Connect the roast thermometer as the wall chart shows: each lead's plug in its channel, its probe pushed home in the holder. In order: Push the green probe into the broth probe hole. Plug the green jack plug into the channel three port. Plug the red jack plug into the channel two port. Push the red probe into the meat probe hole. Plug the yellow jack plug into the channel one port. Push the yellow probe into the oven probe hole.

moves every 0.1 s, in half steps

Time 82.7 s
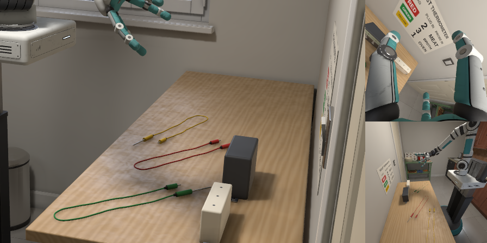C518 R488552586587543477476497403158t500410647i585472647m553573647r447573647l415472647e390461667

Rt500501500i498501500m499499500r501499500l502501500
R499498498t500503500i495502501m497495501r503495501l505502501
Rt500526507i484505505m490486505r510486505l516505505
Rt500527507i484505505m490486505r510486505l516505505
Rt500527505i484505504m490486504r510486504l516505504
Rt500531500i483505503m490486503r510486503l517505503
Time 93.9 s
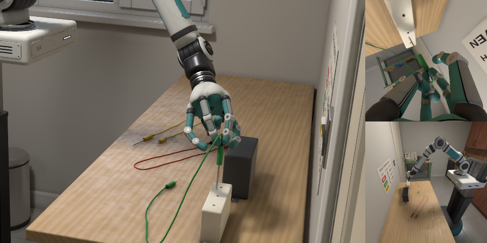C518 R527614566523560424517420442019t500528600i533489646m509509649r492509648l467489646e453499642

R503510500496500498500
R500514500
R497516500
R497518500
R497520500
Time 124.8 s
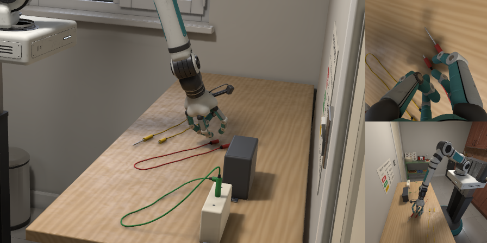C518 R533652701538587533434550444030t500528600i533489646m513516646r488516647l467489646e464506677

R507516505
R512532508499500498500
R508532507
R500524500
R498516497500500500500
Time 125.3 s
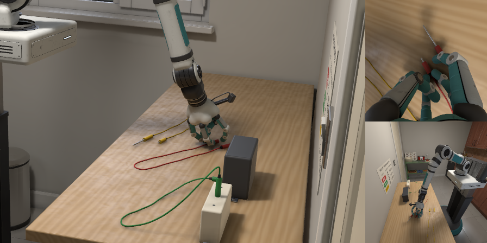C518 R535660702538587532435550443030t500528600i533489646m513516646r488516647l467489646e467513679

R498510497
R499504498
Rm499502501r499502501
Rm499503502r499504502
Rm498504503r499506503
Rm493496500r506496500
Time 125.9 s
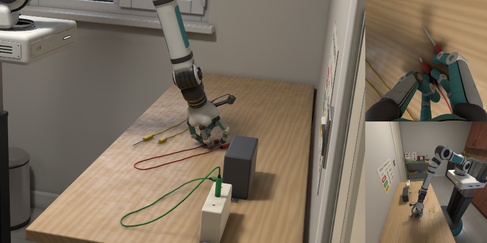C518 R535660702538587532435550443028t500528600i533489646m511515646r488515646l467489646e468514678

Rr507496500
Rm494496500r507497500
Rm494496499r508497499
R497500500m493496499r509498499
Rm492496498r510498499
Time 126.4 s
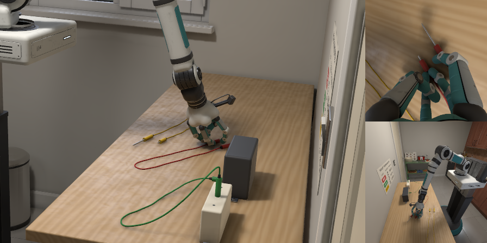C518 R535661702538587532435550443019t500529600i533489646m509509648r492509648l467489646e468514679

Rm490498497r511498497
Rm488499495r511500496
Rm488503496r510503497
Rm490506497r508507498
hold
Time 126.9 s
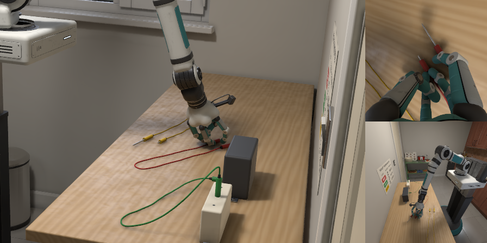C518 R535661702538587532435550443020t500528600i533489646m509509647r492509647l467489646e468514679

hold
hold
R496490498
R496476498
R497460500497500502500
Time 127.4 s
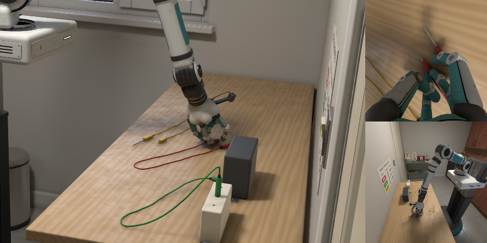C518 R535658702538587532434549443026t500528600i533489646m508515648r491515648l467489646e467512679

R497452500497500505500
R497466500
R499488498498500501500
R499498498
hold
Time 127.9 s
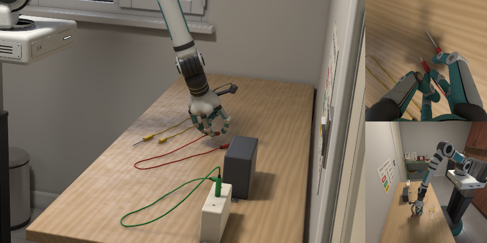C518 R535652702536588530433547442026t500529600i533489646m508515648r491515649l467489646e464507679

hold
hold
hold
R496496498
hold
hold
